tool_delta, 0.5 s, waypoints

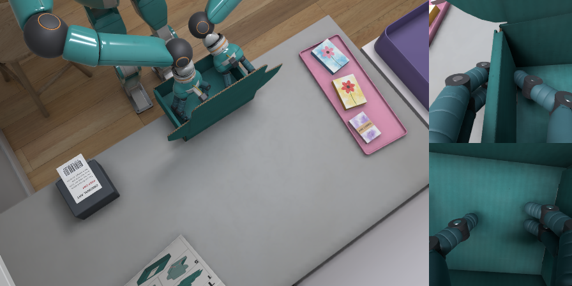R -46 1107 453, 14 97 -21, -73 -4 -68, 55, tips 0 -36 145, 12 36 147, -12 36 147. L 123 1097 516, 63 60 -50, -76 33 -56, 4, tips 0 23 143, 12 -1 147, -12 4 144. Base. Camera 1948, 1 96 29, 100 -1 0

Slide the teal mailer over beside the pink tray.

R510503456500499500523t500485501i500503500m500511500 L501500501500499500496t500484494i500519489m500515491 B500500500
